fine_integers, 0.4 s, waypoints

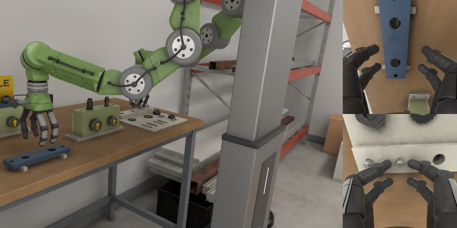R 625 -287 37, 0 0 -100, -1 100 0, 25, tips 19 -21 146, 18 20 146, -18 20 147, -18 -21 147. L 436 414 68, 0 0 -100, 100 0 0, 70, tips 18 44 147, 18 -42 147, -18 -42 147, -18 43 147. Base. Camera -428 957 426, 54 -80 -25, -81 -58 9
62509,-28679,3747,162,-31370,36,2505,1856,-2057,14621,1842,2048,14599,-1842,2043,14674,-1842,-2079,14660,43638,41365,6814,22167,22254,-33,7005,1842,4357,14707,1842,-4249,14686,-1842,-4249,14686,-1842,4258,14684,0,0,0

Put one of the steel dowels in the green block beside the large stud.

62455,-28642,3705,166,-31380,46,1715,1856,-1591,14685,1842,1648,14699,-1842,1523,14675,-1842,-1556,14659,43651,41367,6810,22165,22251,-38,7028,1842,4340,14707,1842,-4284,14687,-1842,-4284,14687,-1842,4293,14685,15,2,-1
